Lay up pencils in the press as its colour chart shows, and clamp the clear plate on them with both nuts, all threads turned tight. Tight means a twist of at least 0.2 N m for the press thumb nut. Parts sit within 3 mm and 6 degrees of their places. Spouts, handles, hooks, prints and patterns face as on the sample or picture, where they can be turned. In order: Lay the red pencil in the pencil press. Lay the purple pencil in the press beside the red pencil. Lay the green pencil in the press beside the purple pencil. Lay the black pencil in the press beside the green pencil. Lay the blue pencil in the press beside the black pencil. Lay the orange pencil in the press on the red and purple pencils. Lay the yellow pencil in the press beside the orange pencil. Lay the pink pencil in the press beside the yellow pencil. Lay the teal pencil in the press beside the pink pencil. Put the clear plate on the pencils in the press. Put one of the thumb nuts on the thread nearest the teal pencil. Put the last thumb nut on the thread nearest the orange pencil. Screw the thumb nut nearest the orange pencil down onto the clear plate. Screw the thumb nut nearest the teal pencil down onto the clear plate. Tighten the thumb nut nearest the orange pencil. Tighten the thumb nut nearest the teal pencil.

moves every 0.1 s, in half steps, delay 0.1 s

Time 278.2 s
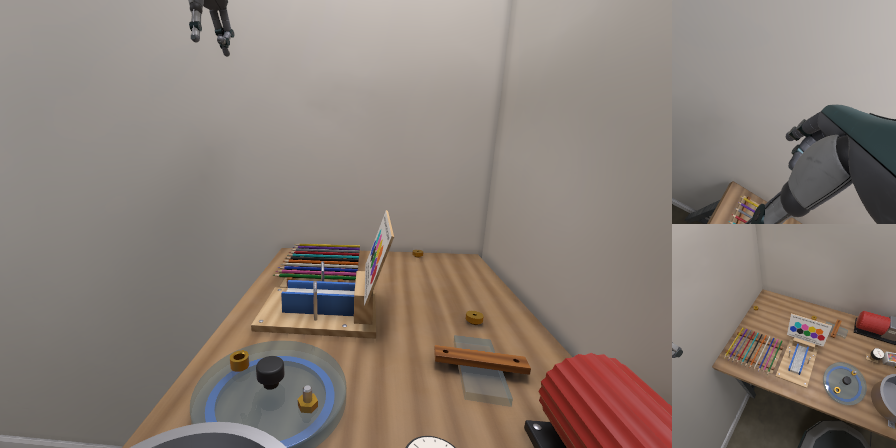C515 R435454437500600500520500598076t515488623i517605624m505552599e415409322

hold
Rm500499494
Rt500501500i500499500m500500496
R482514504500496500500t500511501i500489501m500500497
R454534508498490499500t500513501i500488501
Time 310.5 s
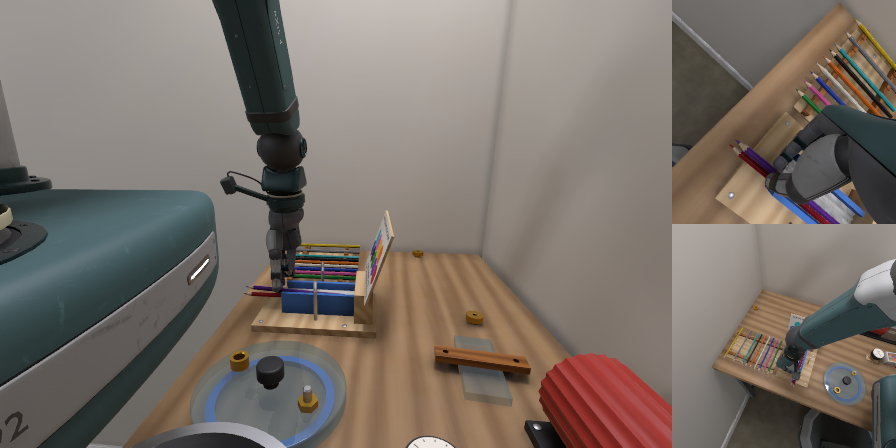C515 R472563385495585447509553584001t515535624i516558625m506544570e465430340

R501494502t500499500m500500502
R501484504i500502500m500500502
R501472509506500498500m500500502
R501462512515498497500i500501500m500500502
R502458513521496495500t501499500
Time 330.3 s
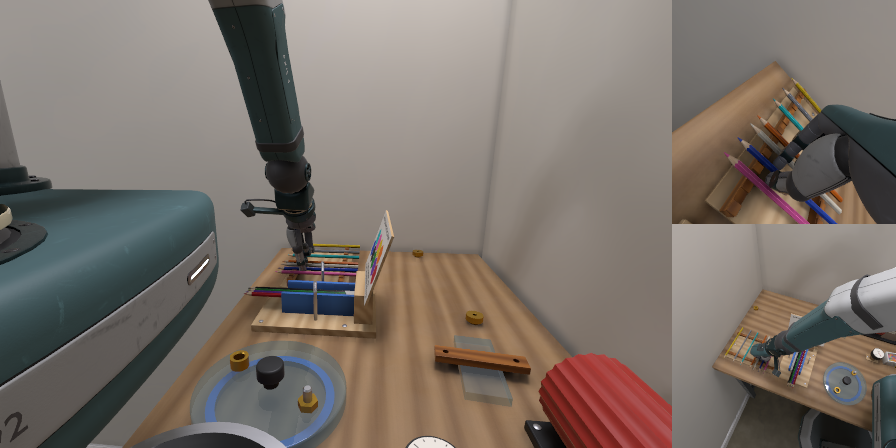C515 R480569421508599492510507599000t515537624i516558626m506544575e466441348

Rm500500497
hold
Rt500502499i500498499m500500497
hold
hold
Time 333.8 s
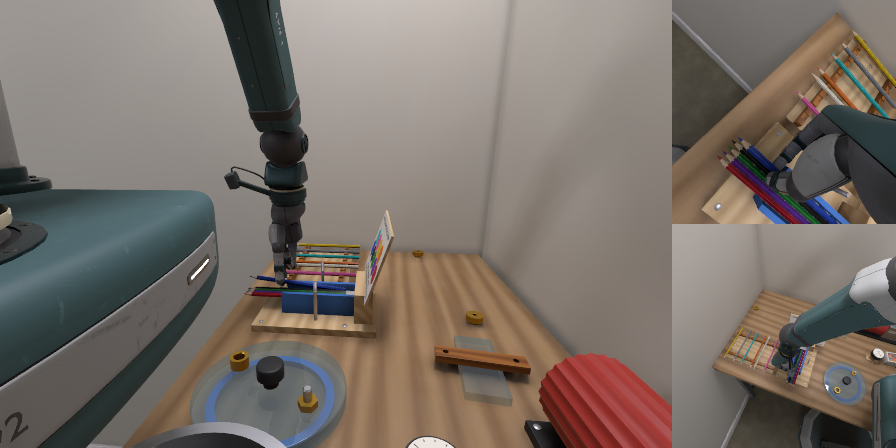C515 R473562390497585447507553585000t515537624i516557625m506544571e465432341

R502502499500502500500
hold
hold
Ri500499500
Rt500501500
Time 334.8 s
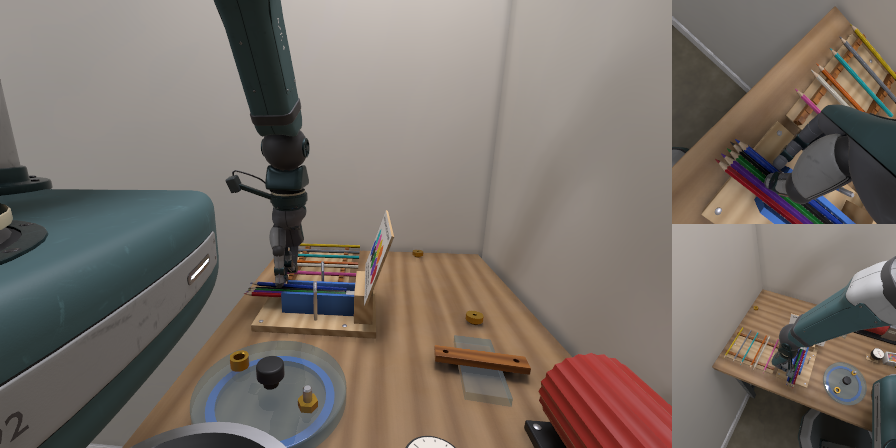C515 R473564390495585447509553584001t515535624i516559625m506544571e465432342

R499490503t500499500
R500478507502500499500m500500502
R501466512511500498500m500500502
R503460515518498495500
R504458517521496495500
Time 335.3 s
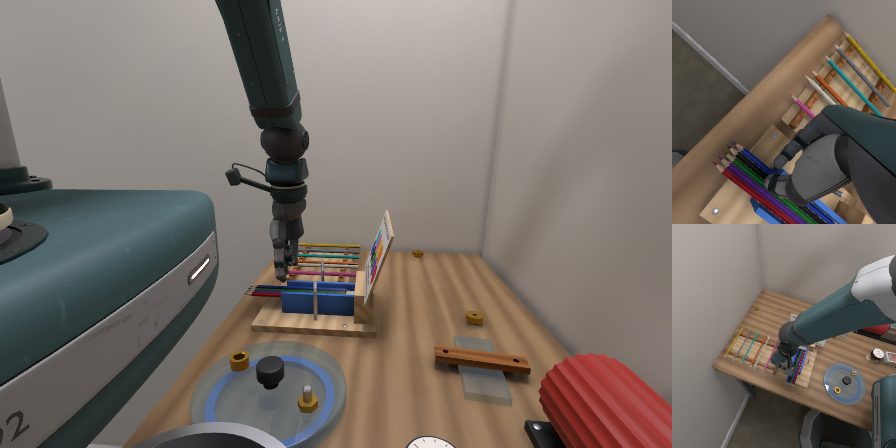C515 R473560391496586450510550586003t515534624i516560626m506544573e464430340

R503462515518496495500
R501478509512498497500i499501500
hold
R500498500
hold
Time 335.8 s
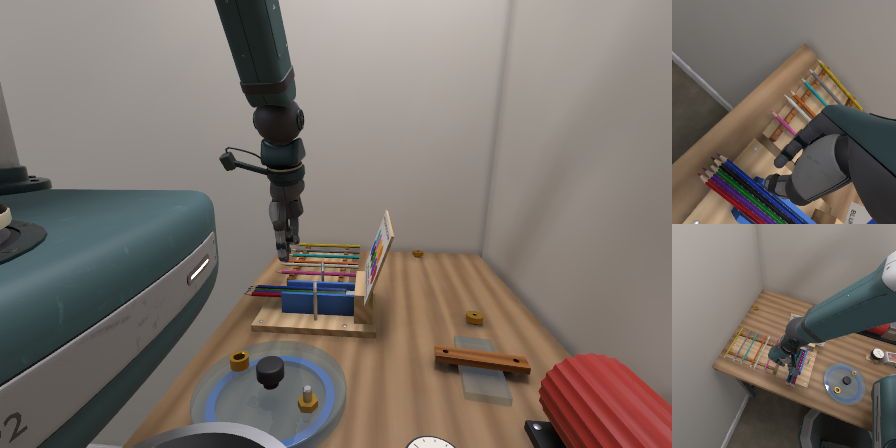C515 R474552395500592462509538592003t515534624i515561626m506544574e463424334

R501500504502500499500t500501500i500498500
R503504522506500498500t501505499i501493498
R506506544513500498500t500502500i500497500
R509508566521500495500t501506498i501493498m500500499
R510510578524498496500t500498501i500502501m500500501
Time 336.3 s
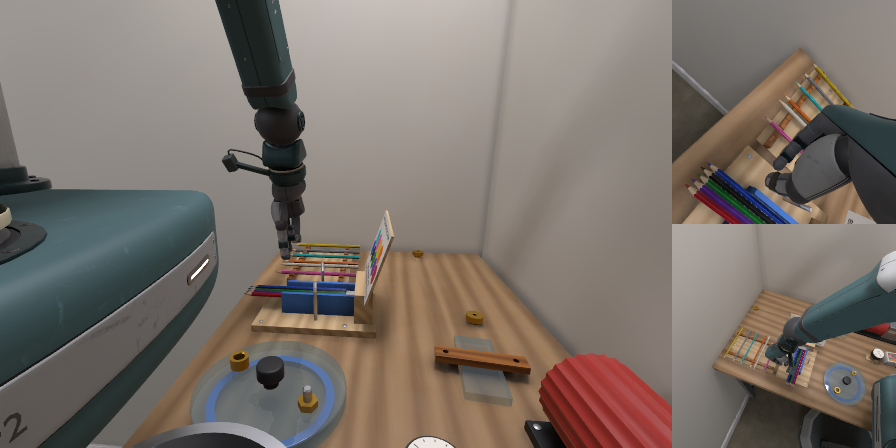C515 R475553400501594466509534594000t515537624i516556625m506544574e463425336

R512514584525498495500t501505499i501495498m500500499
R514520585525500495500t500496501i500503501m500500501
R517528578521500495500t500499501
R516534569517500496500i499504501
R514530556512500497500
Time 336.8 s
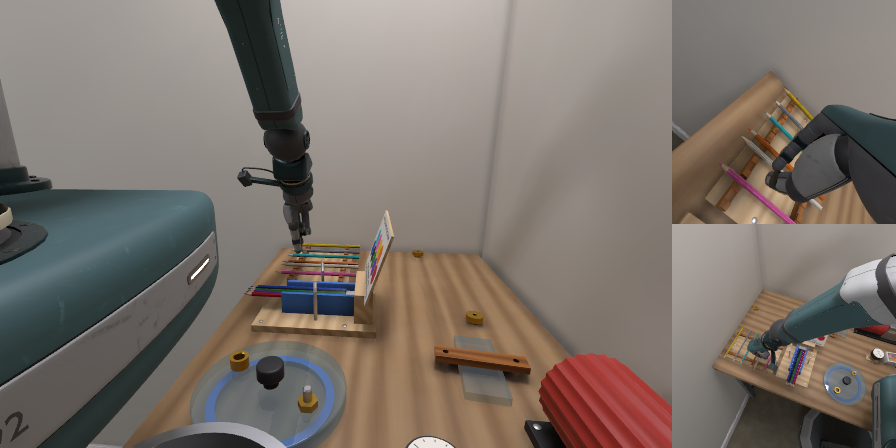C515 R478558422505599486510514599000t515537624i517556625m506544574e465435344

R512522538509500499500
R506512520506500498500
hold
hold
hold
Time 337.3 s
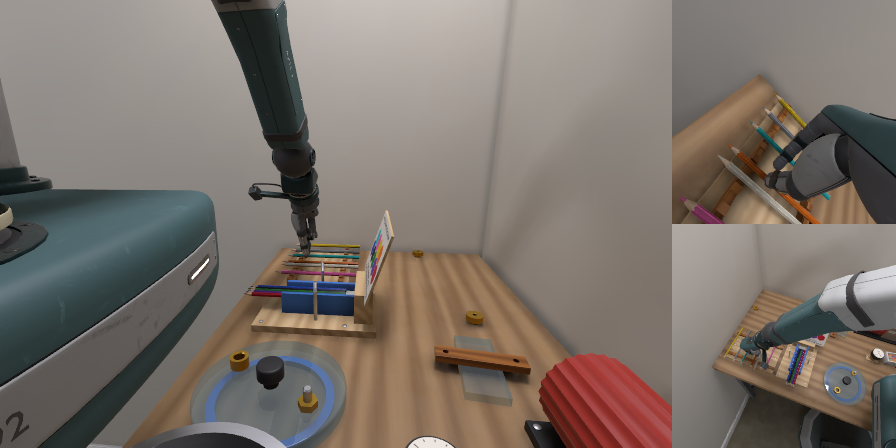C515 R481563431507599492510507599000t515537625i516557625m506544575e466442349

R500512500
R500522500
R500524500
R501518497
R501514497
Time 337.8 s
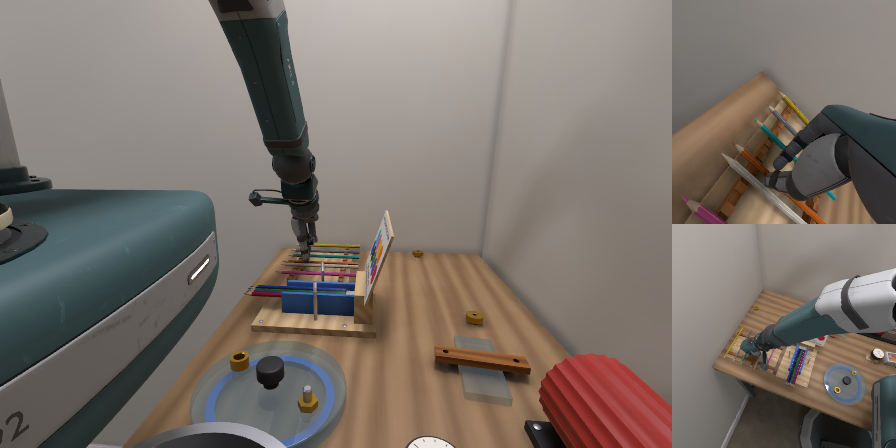C515 R481566431507599493510507599000t515537625i516557625m506544575e466445350

R499510498
R500506500
Rt500499500
hold
hold
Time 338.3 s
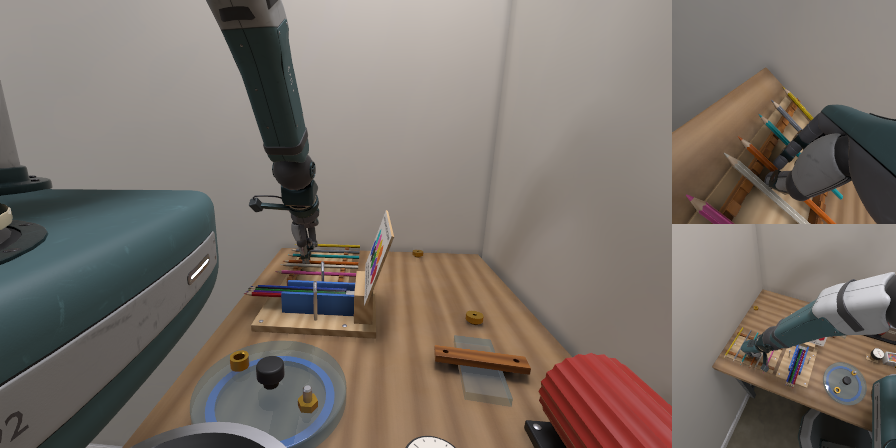C515 R481569431507599493510507599000t515537625i516558625m506544575e466446351

Rt500503499i500498499m500500499
Rm500500497
hold
Ri500499500m500500497
hold
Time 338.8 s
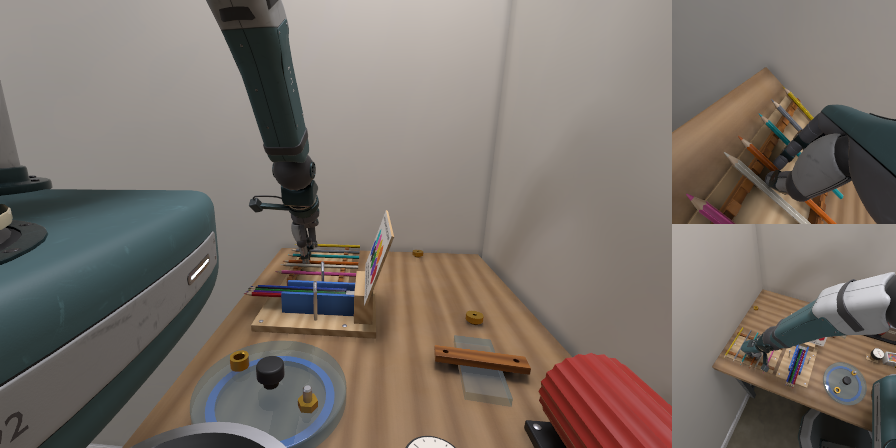C515 R481569431507599493510507599000t515537624i516557625m506544572e466446351

hold
R500490500
R499482498
R499476498
R500470500
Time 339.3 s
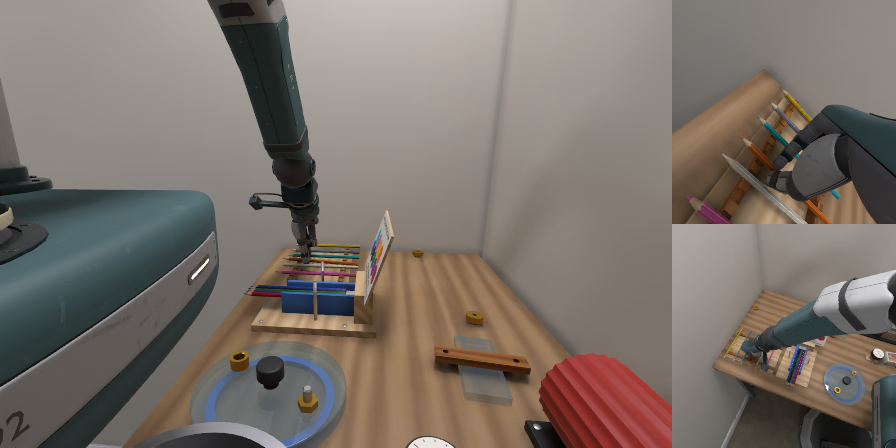C515 R481567431507599493510507599000t515538624i516558625m506544571e466445350

R502458499
R500448493
R495448475
R490456454498500501500
R486462430
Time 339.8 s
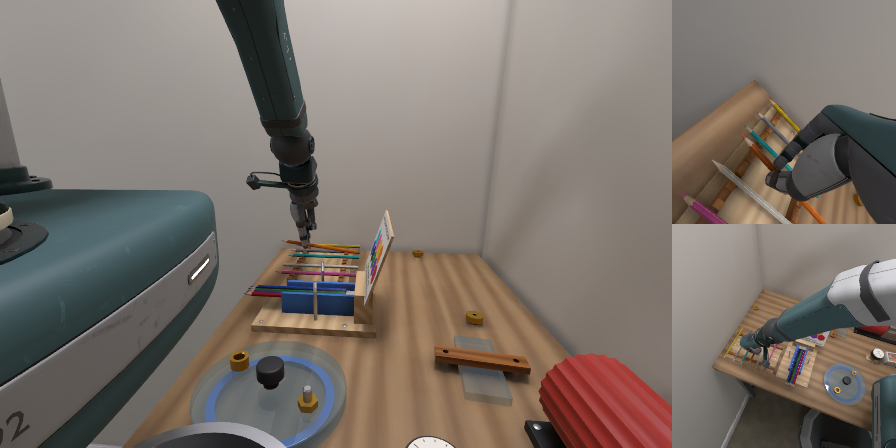C515 R480556429507599493510506599000t515538624i516558625m506544571e465437345

R482466410496500501500
R481470401
R481474401
R479484403496500501500
R480494407
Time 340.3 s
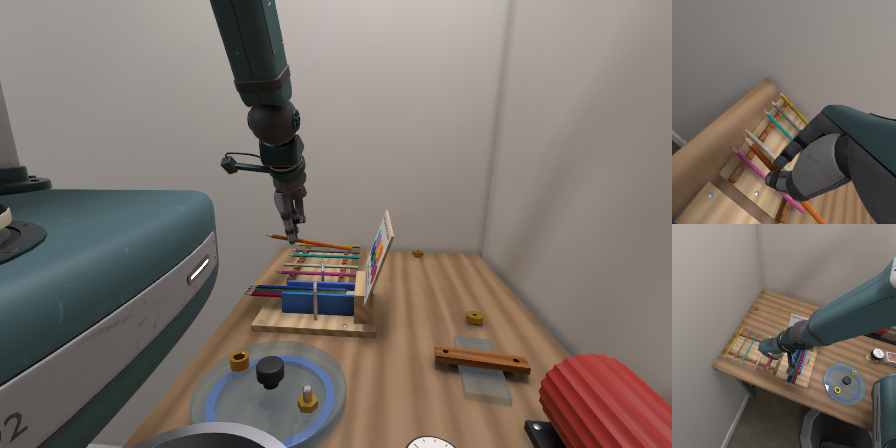C515 R476547406507599491510508599000t515538624i516558625m506544571e462421331

R481508419
R484518434i500498500
R486522447
R486522459498500501500i500498499
R490514475
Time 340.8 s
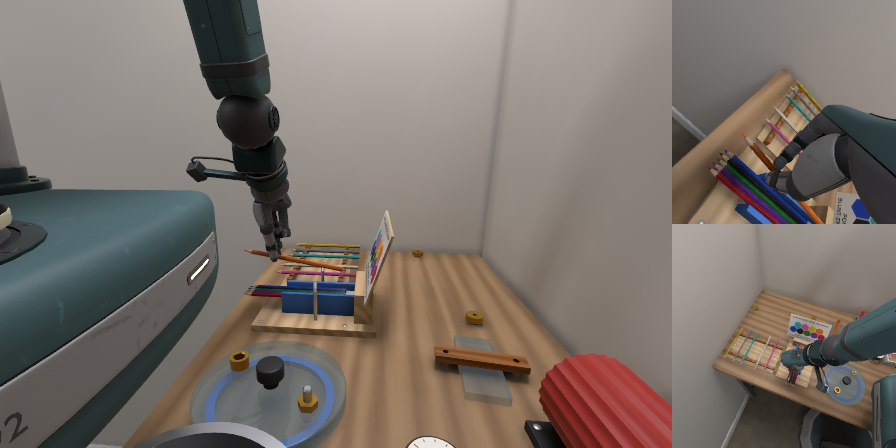C515 R471549386506599490510509599000t515538624i516558626m506544571e461415324

R496506491498500501500
hold
hold
R502516499
R503530498500502500500
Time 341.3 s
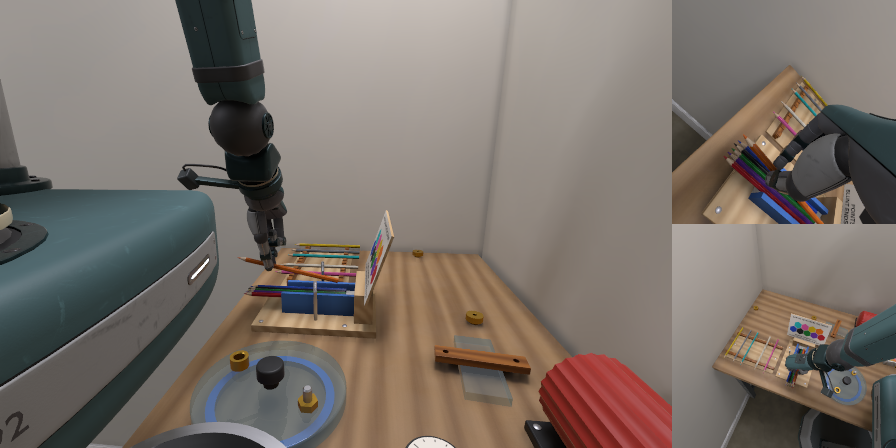C515 R470551383506599489510510599000t515538624i516557625m506544571e460415324

R503532501
R501526502
R500520500500502500500
R501518497
R502520499501502502500
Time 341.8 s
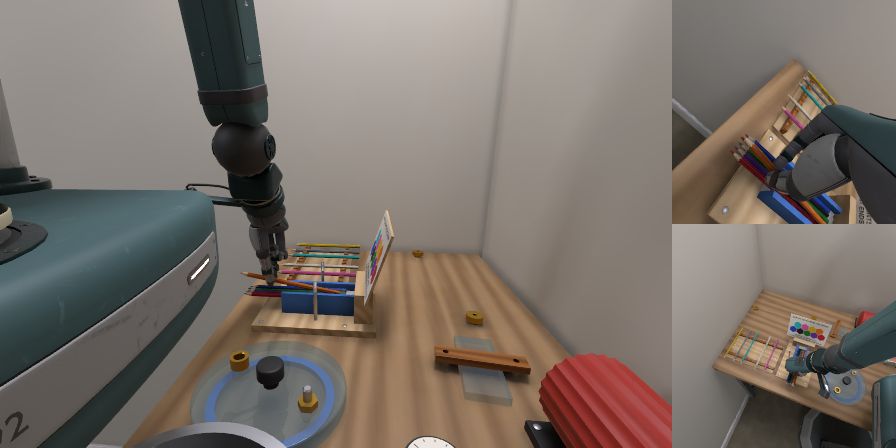C515 R470558383505599489511511599000t515538624i516557625m506544571e462420330

R500518500501502502500
R500512500
hold
hold
hold
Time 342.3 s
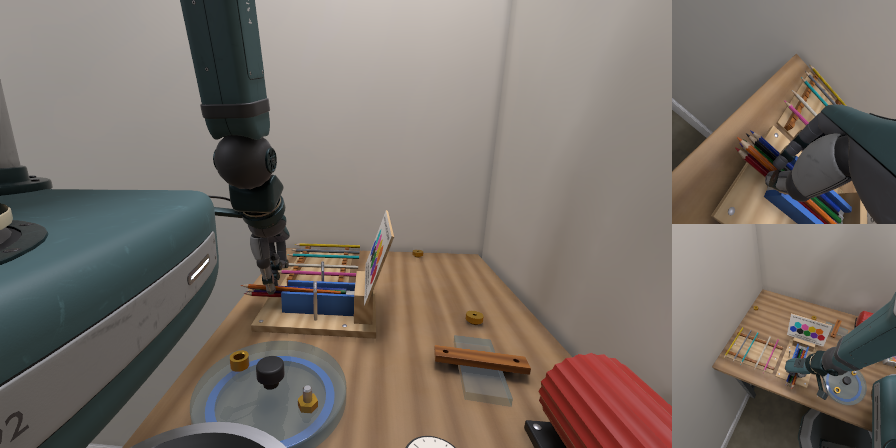C515 R470562383505599489512510599000t515538624i516557625m506544571e463423333

hold
Rt500501500i500499500
Rt500499500i500501500
Rt500498500i500502500
hold
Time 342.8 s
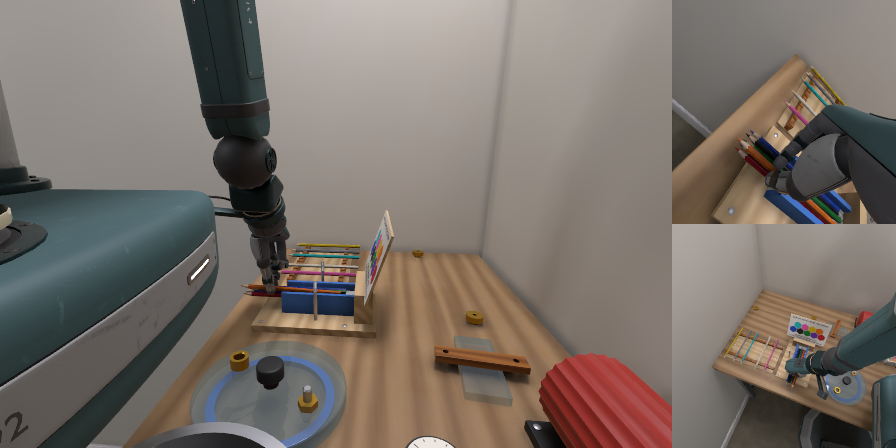C515 R470562383505599489512510599000t515537624i516558625m506544571e463423333

hold
R500498500
R500490500t500498500m500500501
R501482502m500500502
R501474509t500498500i500501500
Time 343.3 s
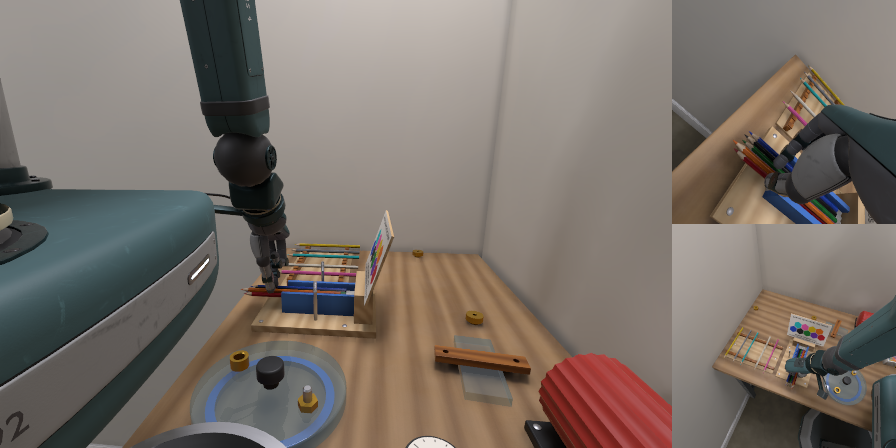C515 R470561383505599489512510599001t515535624i516559625m507544571e462422332

R503470515502498499500m500500502
R505466521505496497500
R504468524505496497500
R501478516m500500501
R502492506
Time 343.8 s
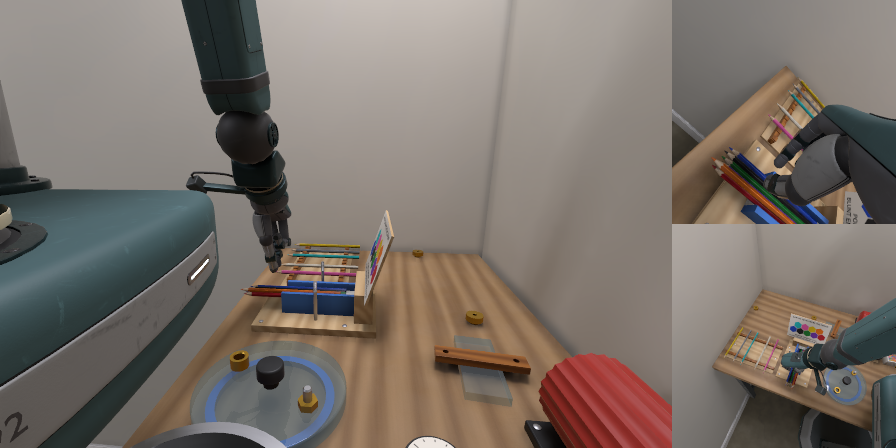C515 R471553388507599492510507599003t515533624i516560625m507544573e461418328

hold
hold
R504502531t500503500i500498500
R510504564502500499500t500506499i500495499m500500499
R516506594t500502500i500498500m500499500
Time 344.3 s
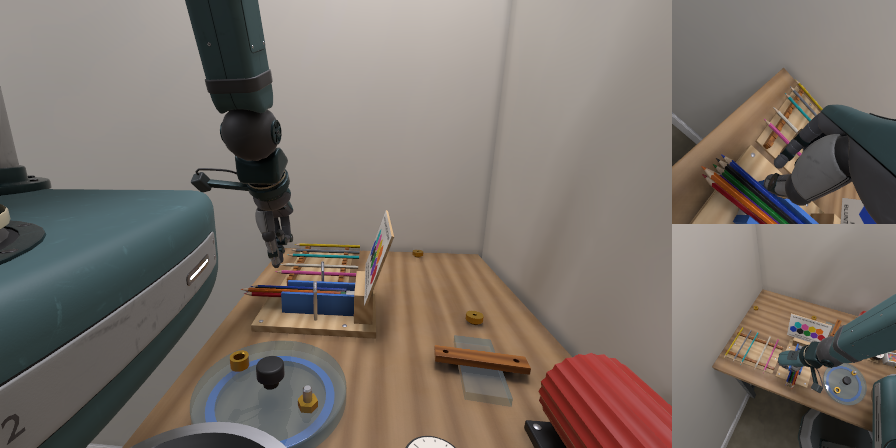C515 R472553392507599492510507599001t515535624i516559625m507544574e461418328

R517508607504500499500t501507498i501494498m500500499
R518508611t500499501i500501501m500500501
R519508613504500499500t501505499i501496499m500500499
R519510613504500499500t501511496i502490496m500500497
R519512613506500498500t499497501i499502501m500500501
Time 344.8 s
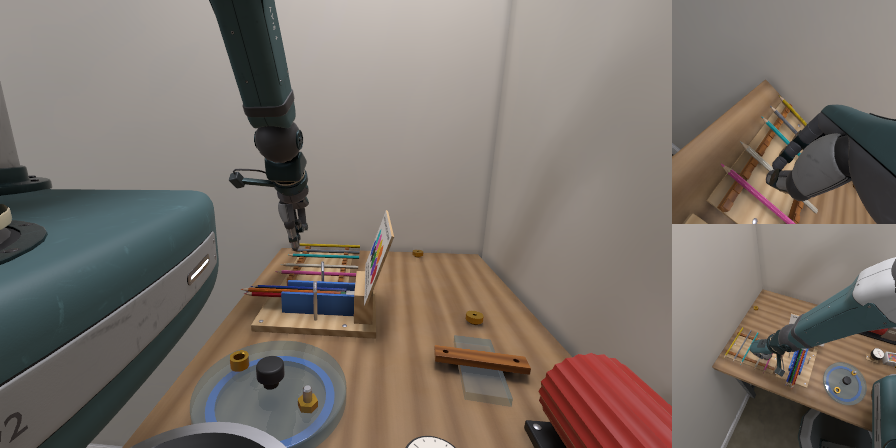C515 R477555421507600494510505599000t516540623i517554624m507544573e463430340

R518516611509500499500
R518522609511500498500
R520524607511500498500t500498500
R520524603511500498500
R514520585509500499500
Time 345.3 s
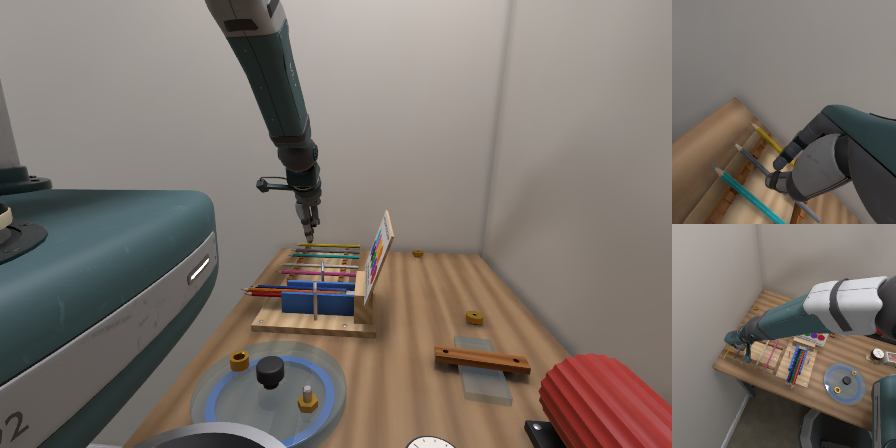C515 R482560450508600500510499600000t515537624i516557626m507544575e465450353

R510516561509500499500
R505508533
hold
hold
hold
